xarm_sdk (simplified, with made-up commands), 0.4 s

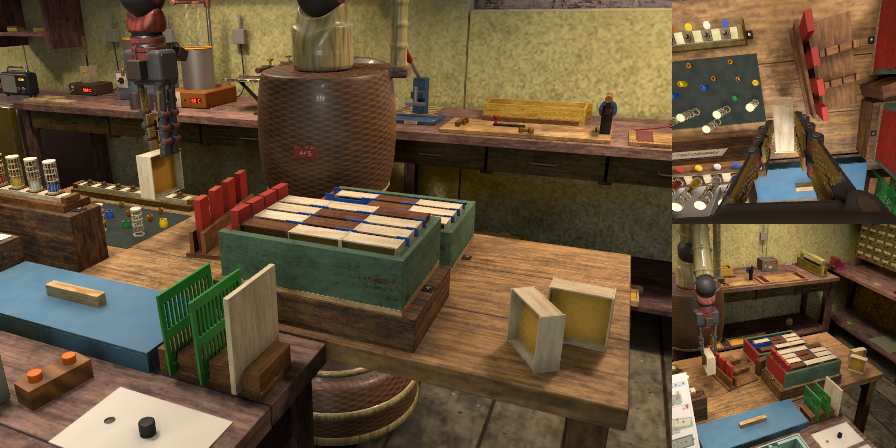R 568 -176 949, 1 1 -100, 20 98 1, 31. Base. Camera 1604 481 1211, -90 -26 -35, -27 96 -2
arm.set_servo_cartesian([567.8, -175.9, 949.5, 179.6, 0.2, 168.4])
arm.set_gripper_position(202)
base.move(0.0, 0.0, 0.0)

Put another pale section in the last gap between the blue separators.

arm.set_servo_cartesian([558.0, -113.5, 980.2, 179.4, -1.7, 184.6])
arm.set_gripper_position(183)
